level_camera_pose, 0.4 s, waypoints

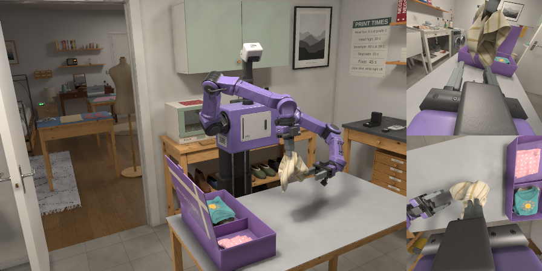R 354 459 1288, 7 98 -16, -90 0 -43, 3. L 473 592 1348, -80 0 -61, -61 0 80, 47. Base. Camera 786, -1 27 96, 100 5 0
R588615572507598484410500457003 L618648587420500439439500580047 B500500500

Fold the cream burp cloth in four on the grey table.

R588615572507598484410500457000 L611648582425496434434500575041
